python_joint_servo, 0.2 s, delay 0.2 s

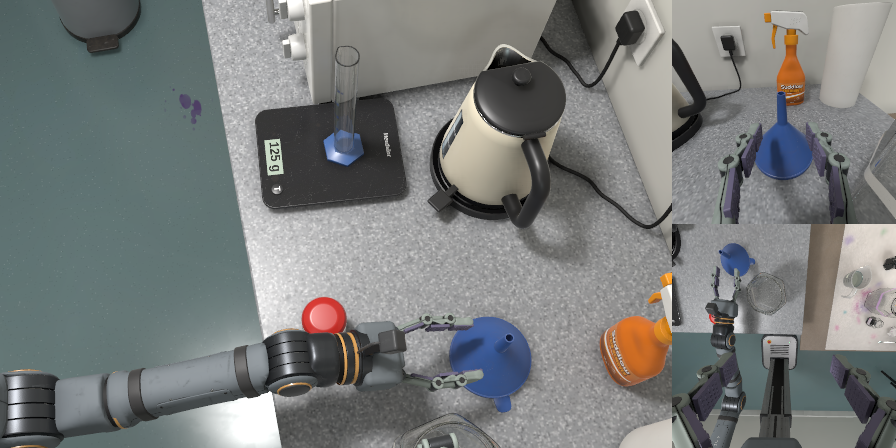R joints 114 -17 4 7 -116 19, 611 -36 442, 0 0 -100, 0 -100 0, 106. L joints 18 -6 81 4 -23 -10, 735 162 97, 96 -8 -26, -8 -100 0, 55. Torso joints 800. Camera 524 1 1060, 8 35 -93, 98 -21 1
right.servo_j([1.986, -0.294, 0.062, 0.129, -2.026, 0.328])
right.gripper.move(0.106)
left.servo_j([0.310, -0.098, 1.405, 0.068, -0.406, -0.172])
left.gripper.move(0.055)
torso.move(0.800)

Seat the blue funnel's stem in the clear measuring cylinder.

right.servo_j([1.993, -0.293, 0.052, 0.131, -2.022, 0.327])
left.servo_j([0.486, -0.086, 1.122, 0.080, -0.297, -0.166])
left.gripper.move(0.040)
